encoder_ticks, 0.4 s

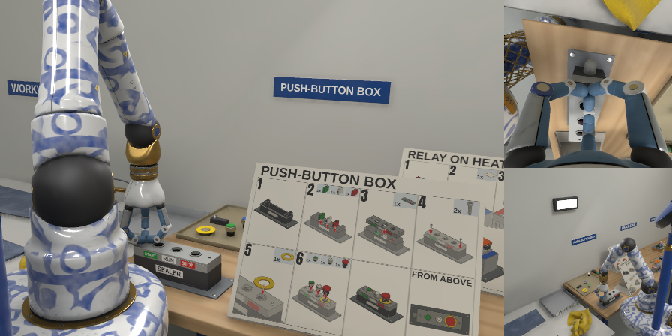R joints -38 23 -28 131 21 31 25, 389 75 64, -1 0 -100, 85 -53 -1, 3, tips 0 -9 132, 9 4 132, -8 6 132. Torso joints 581. Base. Camera -470 -409 468, 94 26 -23, 28 -96 3
1621,2312,1732,3537,2291,2396,2333,3,0,-9,132,9,4,132,-8,6,132,581,0,0,2048

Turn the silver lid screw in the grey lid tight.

1592,2319,1696,3537,2324,2402,2463,1,0,-4,129,0,3,127,-3,0,127,581,0,0,2048
